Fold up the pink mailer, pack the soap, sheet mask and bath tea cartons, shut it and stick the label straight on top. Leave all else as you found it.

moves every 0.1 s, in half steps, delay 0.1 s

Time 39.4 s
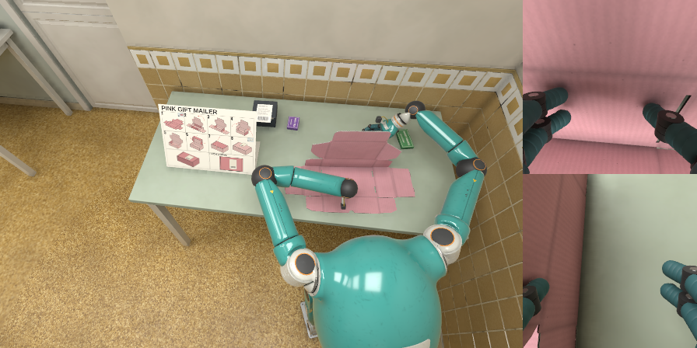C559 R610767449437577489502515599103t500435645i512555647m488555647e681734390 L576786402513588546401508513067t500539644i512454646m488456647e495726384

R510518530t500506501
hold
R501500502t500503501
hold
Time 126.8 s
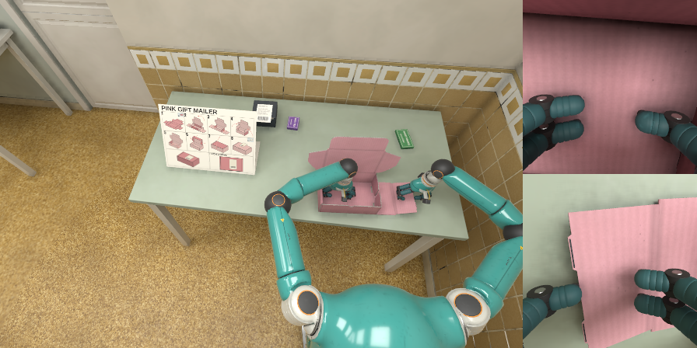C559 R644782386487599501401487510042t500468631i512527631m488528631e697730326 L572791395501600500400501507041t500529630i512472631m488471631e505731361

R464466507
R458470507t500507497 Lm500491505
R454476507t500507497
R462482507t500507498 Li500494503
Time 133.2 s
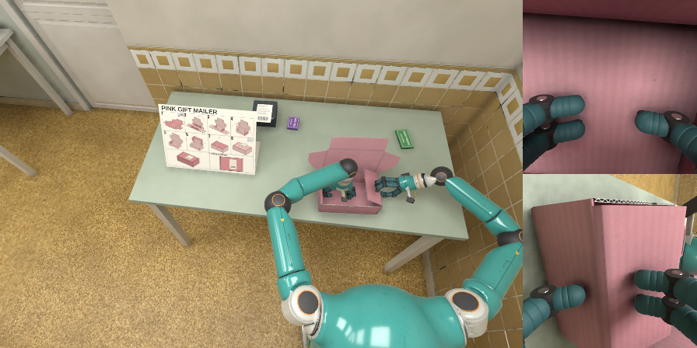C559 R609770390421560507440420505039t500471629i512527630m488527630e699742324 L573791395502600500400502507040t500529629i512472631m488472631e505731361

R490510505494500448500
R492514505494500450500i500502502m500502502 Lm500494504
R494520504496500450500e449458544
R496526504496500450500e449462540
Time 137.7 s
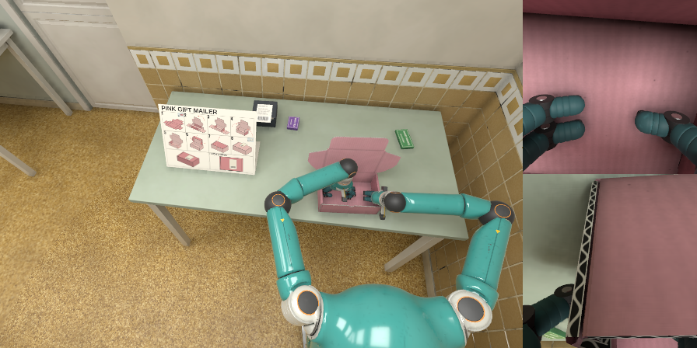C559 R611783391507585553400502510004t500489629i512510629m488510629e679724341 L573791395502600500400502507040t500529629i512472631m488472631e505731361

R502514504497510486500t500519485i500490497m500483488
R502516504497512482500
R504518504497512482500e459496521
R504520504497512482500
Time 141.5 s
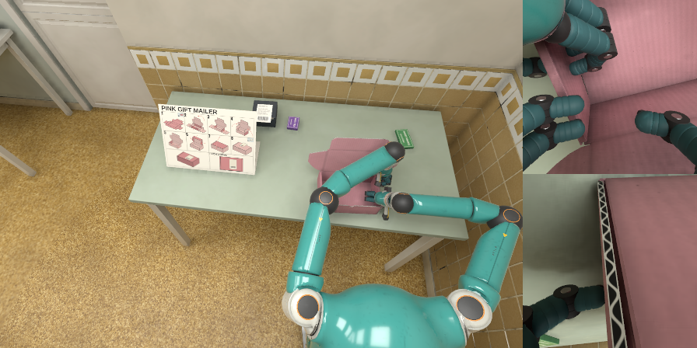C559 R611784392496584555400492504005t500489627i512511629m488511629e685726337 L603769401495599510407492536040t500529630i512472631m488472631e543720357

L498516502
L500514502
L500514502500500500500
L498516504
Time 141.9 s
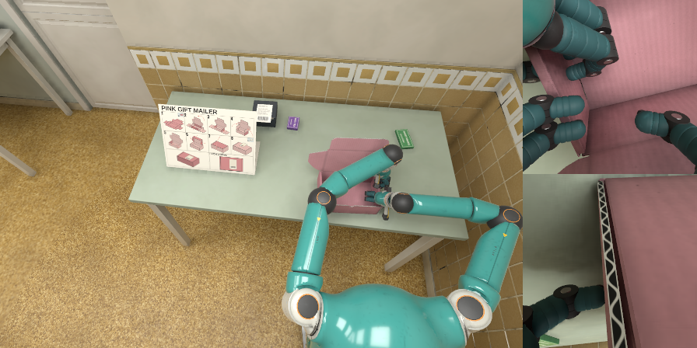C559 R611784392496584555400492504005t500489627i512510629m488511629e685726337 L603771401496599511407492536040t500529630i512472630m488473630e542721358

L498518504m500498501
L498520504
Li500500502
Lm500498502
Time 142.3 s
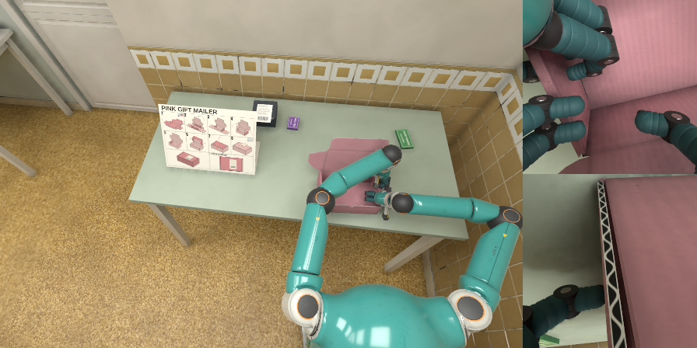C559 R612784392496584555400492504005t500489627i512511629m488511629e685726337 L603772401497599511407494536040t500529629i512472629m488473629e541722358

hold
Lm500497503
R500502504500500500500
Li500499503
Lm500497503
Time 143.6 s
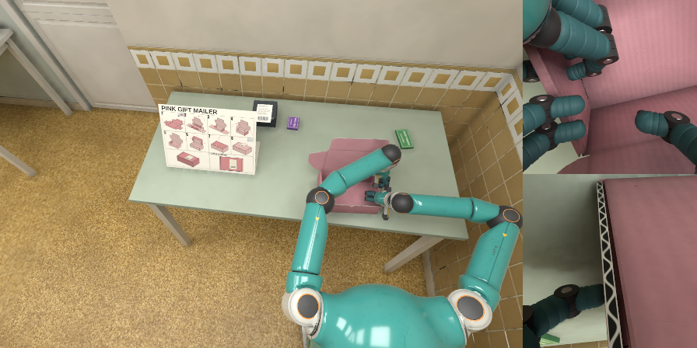C559 R611784392496583555400493504004t500489628i512510630m488510630e685726337 L603772402498599510407494536040t500529629i512472631m488473630e540722358

R502512500498500500500t500498500i500501500m500501500 L496464498
R506528494494500500500t500497500i500503500m500503500 L481448493i500501499m500499500
R508532493486502495500t500496500i500504500m500504500 L447448486i500501498m500502498
R506514498479506489500t500491502i500509500m500509500 L408452477m500503498
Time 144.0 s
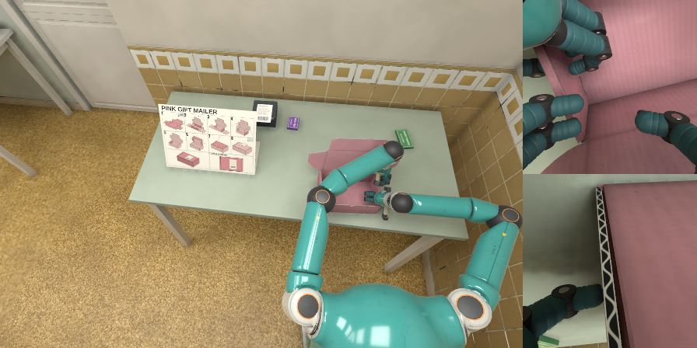C559 R612786391496584554400492504008t500487628i512512630m488512630e685727337 L601765401496599511407492536042t500529629i512471632m488469633e540718357

R500496500473508488500t500485501i500515500m500515500 L384460472e374476509
R500490500465508487500 L379470469498502500500e371480497
R500476500459506493500 L381480467498504498500
R500458500454502503500 L379488467496506498500
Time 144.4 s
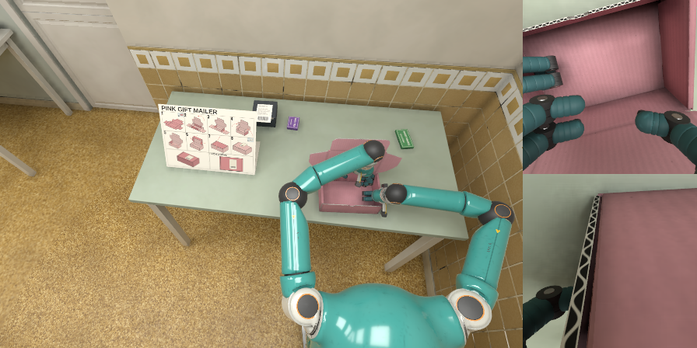C559 R613787391506593535400502510034t500474629i512525630m488524630e678725341 L578756395496599511407492537041t500529629i512472631m488471631e514713359

R498434500456500507500 L377492465492510497500
R498412502462500507500 L379494465492512495500e381504459
R509410485482492505500 L391496468492512495500
R531418458510478503500 L410496473494512496500
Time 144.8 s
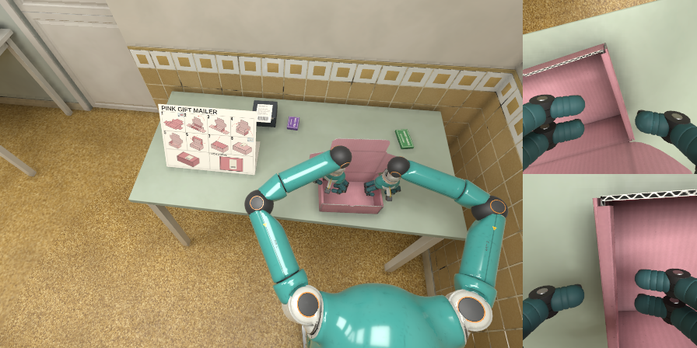C559 R612773390502600504400502509040t500470629i512528630m488528630e672720344 L552753387500600508410496543041t500529629i512472631m488471631e486714352

R552430438530468504500e589462429 L445498482496508498500
R557442430538462505500 L479498491
R542464447530470502500
R518488477 L500500502
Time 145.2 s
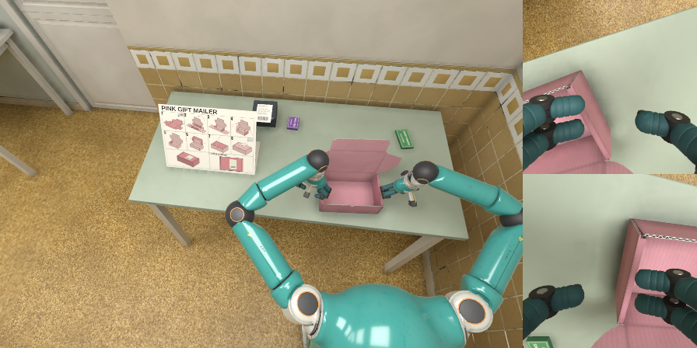C559 R621756378496597522401499487040t500470629i512528630m488528630e688712330 L539753383502600506412499548041t500529629i512472631m488471631e474715345

R502500498500498500500 L498502504498500500500
L498502502
hold
hold
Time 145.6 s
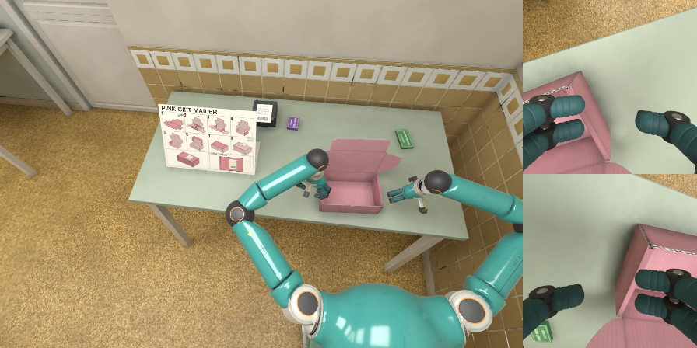C559 R623755376495596527402500481040t500470629i512528630m488528630e692712326 L539753383502600505412500548041t500529629i512472631m488471631e475715346

R500500500
R502498500 L498500500
hold
L500500498
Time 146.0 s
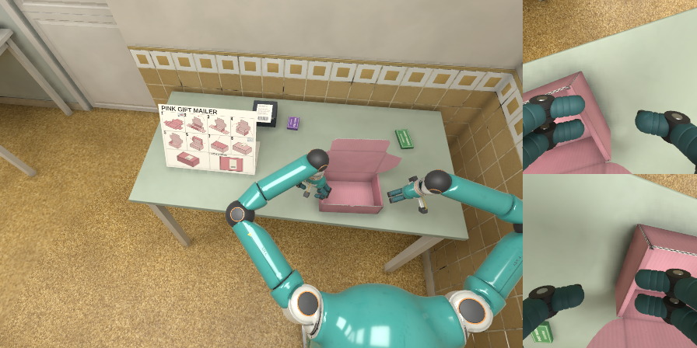C559 R624755375495596527402500481040t500470629i512528630m488528630e692712326 L539753383502600505412500548041t500529629i512472631m488471631e475715346

hold
L500500500
hold
Lt500506507i500493507m500494506
Lt500520515i500479515m500479514
Lt500536516i500468516m500469516
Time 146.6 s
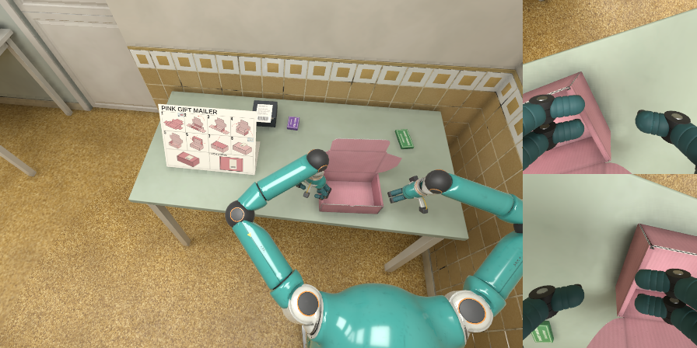C559 R624754375495596527402500481040t500470629i512528630m488528630e692712326 L539753383502600505412500548043t500531631i512471632m488470632e474715346

Lt500534509i500466509m500466509
Lt500523502
Lt500513499i500486499m500486499
hold
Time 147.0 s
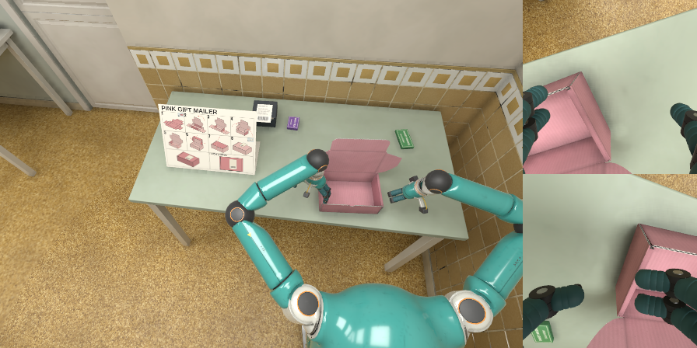C559 R624754375495596527402500481040t500470629i512528630m488528630e692712326 L539753383502600505412500548119t500568647i512433648m488433647e474715346

hold
Rt500500501i500500501m500501501
Rt500494507i500506507m500507507
Rt500480515i500521515m500521515
Rt500466516i500532516m500531516
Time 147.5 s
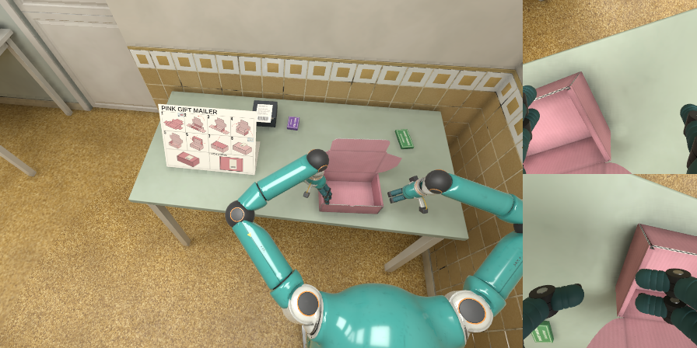C559 R624754375495596527402500481043t500469631i512529633m488530632e692712326 L539753383502600505412500548126t500575646i512426647m488426646e474715346

Rt500467509i500534509m500534509
Rt500477503m500522503
Rt500486499i500514499m500514499
hold
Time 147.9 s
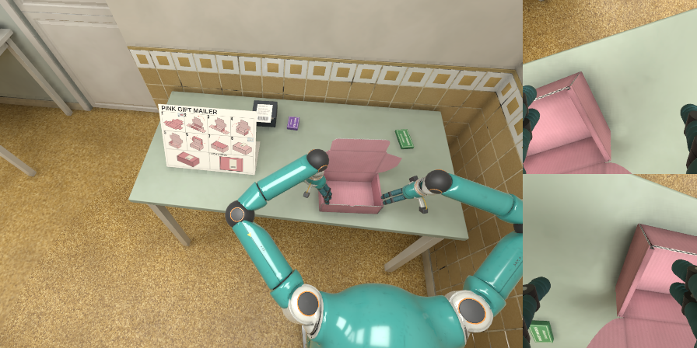C559 R624754375495596527402500481118t500432647i512567648m488567648e692712326 L539753383502600505412500548126t500575646i512426647m488426646e474715346

hold
Rt500499499 L485470515506486504500
L470438532513472507500e505458490
L459416543515462509500e509434481
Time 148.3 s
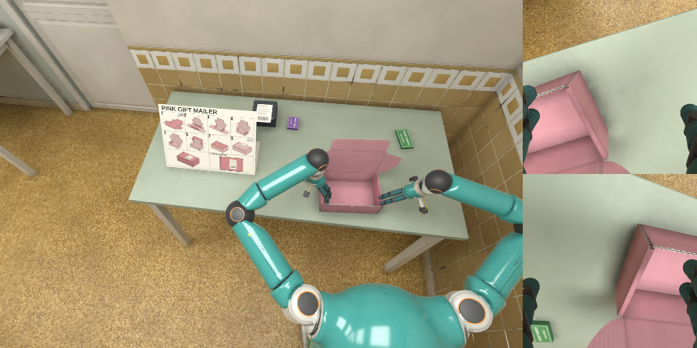C559 R624754375495596527402500481126t500425646i512574647m488573647e692712326 L537750384501600507410498544126t500575646i512426647m488426646e475714345

R500500498 L452406552519454511500e516422477
L450412562521448510500e525432482
L455426568523448508500e532454496
L462454577523452508500e535478507
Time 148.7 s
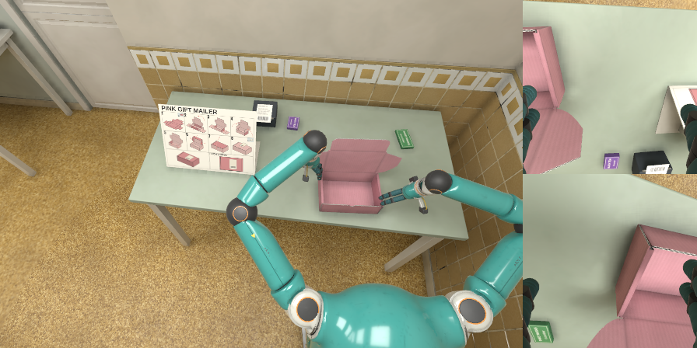C559 R624754375495596527402500481126t500425645i512574647m488573647e693712326 L527731396490598518401488511126t500575646i512426647m488426646e478699341

L470482586525454506500e540492519
L489500595526456504500e548502527
L505512602528458502500e561508534
L522530609532456502500e571520537
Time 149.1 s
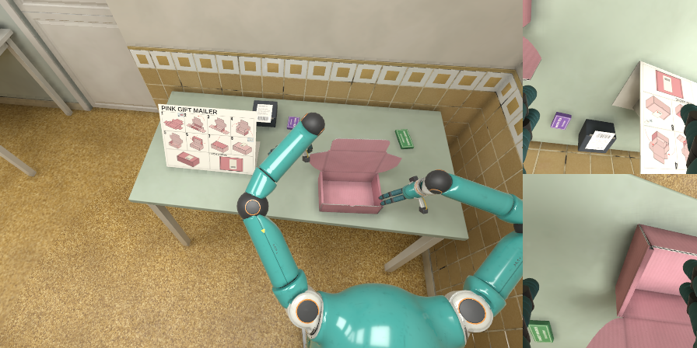C559 R624754375495596527402500481126t500425645i512574647m488573647e692712326 L520724412479594528404485477126t500575646i512426647m488426646e487696345

L532542608534456500500e581528540
L535546594532460500500e583530536
L530542574526468500500
L519528543516484501500
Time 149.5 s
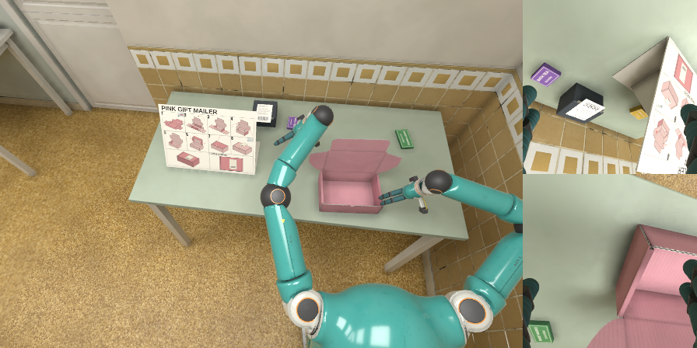C559 R624754375495596527402500481126t500425645i512574647m488573647e693711326 L524730435467586539417494444126t500575646i512426647m488426646e505701353

L509512515
L502504502502500500500
hold
R504500500t500505500i500496500m500496500 L500504496498502500500t500496500i500504500m500505500
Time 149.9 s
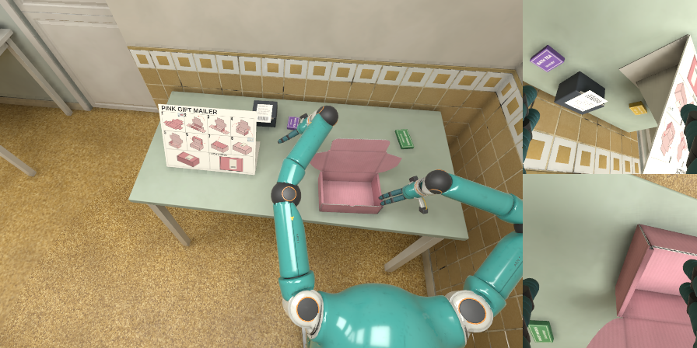C559 R624754375495596527402500481126t500425645i512574647m488573647e693711326 L527734443462582543424499435126t500575646i512426647m488426646e511703355

R528496496498500500500t500513500i500488500m500488500 L490506475492512499500t500488500i500512500m500513500
R554490492494498498500t500512500m500488500 L474506448486522499500i500512500m500512500
R575484488492498499500t500510500i500490500m500489500 L460508425480532497500t500491499i500511499m500511499
R593482487490500499500t500507500i500490500m500489500 L455512409472538498500t500493500i500511500m500511500
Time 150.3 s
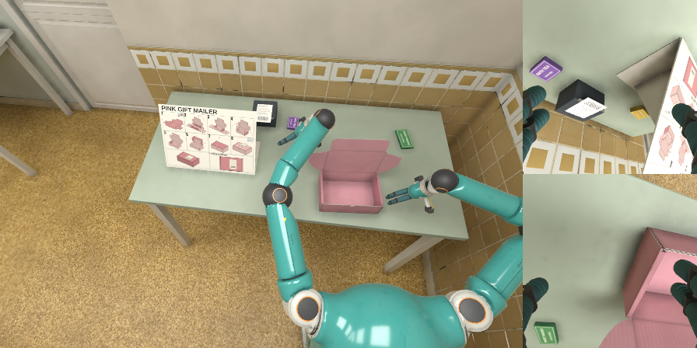C559 R630753374495597525402500481110t500436646i512564647m488563647e696712322 L524735437466584542419496442111t500565646i512437647m488437647e502703353

R607480484488500497500t500505500i500489500m500489500 L452512397470542498500t500494500i500511500m500512500e394498452
R617480483488500497500t500505500i500490500m500489500 L454512391468546498500t500494500i500511500m500506500e400500443
R623478483488500497500t500506500i500492500m500496500 L456514387468548498500t500493499i500505500m500505500e412502442
R625476483488500497500t500507500i500496500m500496500 L464514388470546498500t500492499i500504500m500504500
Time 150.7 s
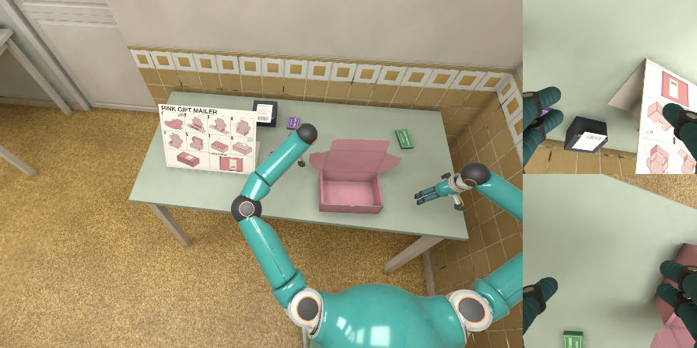C559 R653749371496598517402499480091t500443646i512552647m488550647e705712309 L515738415479592532405488472091t500557646i512449647m488449647e478703343

R623478483486498495500t500504500i500501500m500500499 L478514391472544496500t500496500i500501500m500501500
R619478483486498495500t500506501i500493500m500491500 L492514392473544494500t500495501i500509500m500509500
R609480484488500497500t500500499i500498500m500499500 L504516389477548492500t500499500i500501500m500502500
R599482487490500497500t500501500i500499500m500498500 L514516385479550490500t500497500i500503500m500503500e454504445
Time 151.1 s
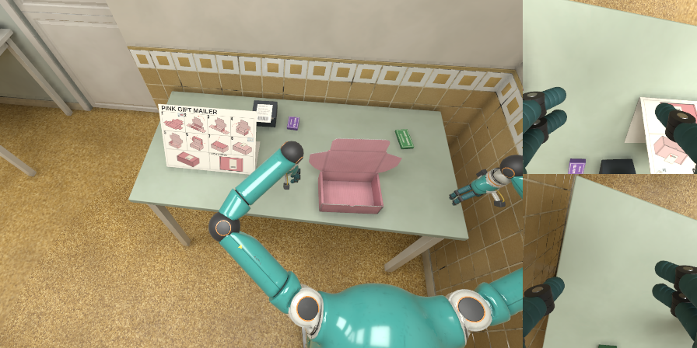C559 R677745368498600508402499479082t500449646i512549647m488548647e709712299 L510741393488597521401487503082t500551646i512452647m488452646e463705331

R583484488492500497500t500515498i500490499m500490499 L520516386479550486500i500497500m500498500
R564488491494500496500t500502500i500501500m500502500 L522514394481548485500m500498500
R534494498 L521514408483540487500
R510498501t500494500 L517510427485532489500
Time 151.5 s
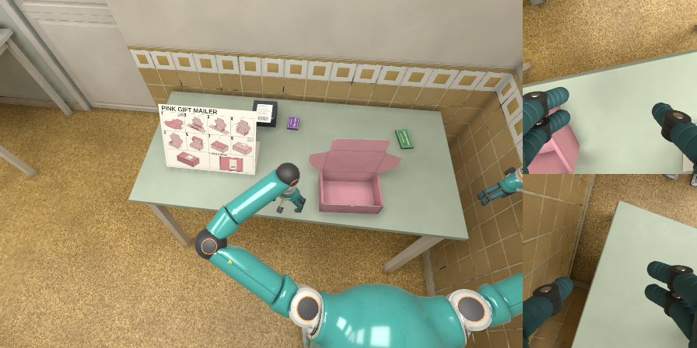C559 R699740364499600500402499479065t500458645i512541647m488540646e710712296 L514745365503600507410500545076t500548646i512454647m488455647e454706319

R500500500 L509506459491518493500
L505502488
L502500500
hold
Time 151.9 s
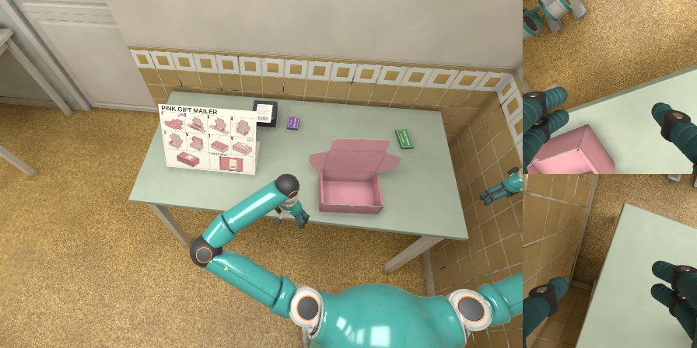C559 R701740364499600500402499479077t500453645i512546647m488546647e710712296 L517746355509600500418507557077t500548646i512454647m488454647e451708316

hold
R500492500e498492500 L500492500e500498502
R500478500e498486502 L500478500e500492506
R500464500e500478504 L500466500e500484506
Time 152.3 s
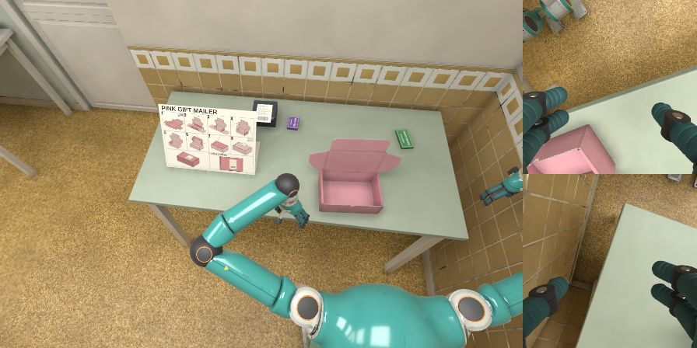C559 R701740364500600500402500479077t500452645i512546647m488546647e710712296 L517745355509600500418507557077t500548646i512454647m488454647e451707316

R500454500502500500500e498472506 L500456500502502500500e500476506
R500448498e498470506 L500448498e503474508
R500450498e496462504 L500450498e502470506
R500456500e496456500 L500456500e502466502
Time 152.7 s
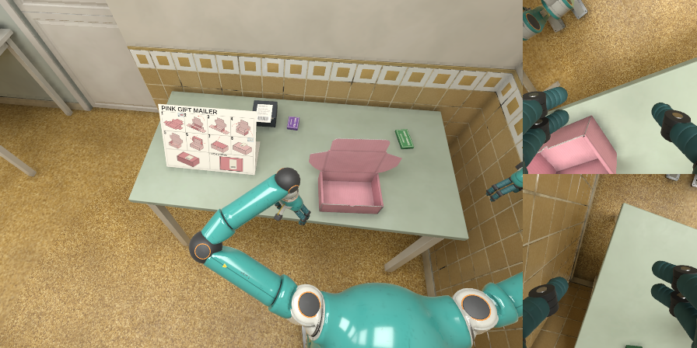C559 R701731364500600501402500479077t500452645i512546647m488546647e709706297 L517737355509600501419507558077t500548646i512454647m488454647e452703317

R500458500e496456498 L500458500e502464500
R500458498e498458496 L500458500e502466500
R500456498502500500500e498458496 L500458500502500500500e502464498
R500454500e496456496 L500456498e502462498
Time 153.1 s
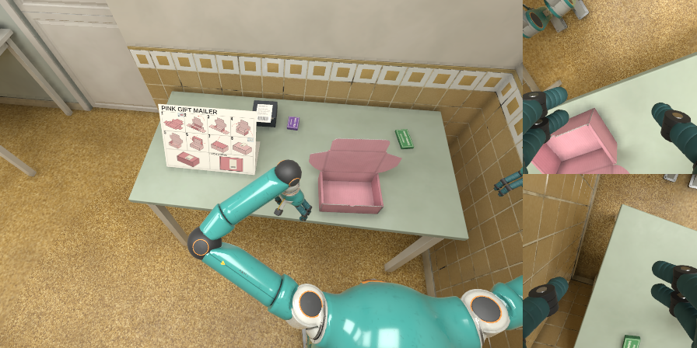C559 R701719363500600501402500479077t500452645i512546647m488546647e709696297 L517725355509600501419507558077t500548646i512454647m488454647e452695318

R500454500e494454496 L500454498e504460498
R500458500e494454496 L500458500e506462496
R500466500e494462496 L500466500e506470498
R500474500e496472498 L500474500e504476498
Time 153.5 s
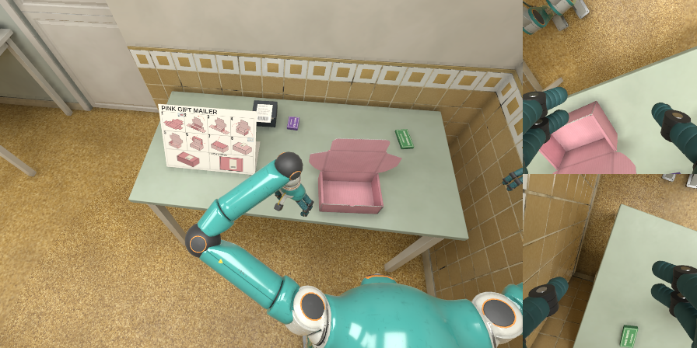C559 R701710363499600502402500479077t500452645i512546647m488546647e707686296 L517716355509600502419507558077t500548646i512454647m488454647e453686317

R500474500e494472498 L500472500e506478498
R500476502e492472501 L500476502e508482499
R500490504498500498500e490474501 L500488504498500500500e508490499
R500504504496500498500e492484501 L500502504496500500500e508500501
